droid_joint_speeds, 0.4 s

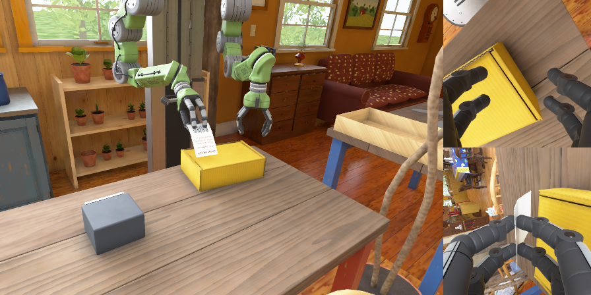R joints -22 -47 33 119 139 58 13, 460 -130 190, 86 0 -50, -50 0 -86, 0, tips 18 -6 146, 18 6 146, -18 6 146, -18 -6 146. L joints -15 -25 74 62 56 -143 -52, 444 102 140, 0 0 -100, 54 84 0, 66, tips 19 41 147, 18 -41 147, -18 -40 146, -18 41 146. Torso joints 752. Base. Camera 1299 -522 538, -79 46 -41, 47 88 7

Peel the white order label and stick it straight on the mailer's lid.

[-0.02, 0.00, 0.00, 0.00, -0.02, 0.01, 0.01, 1.00, 0.000, 0.000, 0.000, 0.000, 0.000, 0.000, 0.000, 0.000, 0.000, 0.000, 0.000, 0.000, 0.01, -0.01, 0.00, 0.01, 0.00, 0.00, -0.01, 0.48, 0.000, 0.000, 0.000, 0.000, 0.000, 0.000, 0.000, 0.000, 0.000, 0.000, 0.000, 0.000, 0.000, 0.000, 0.023, -0.009]
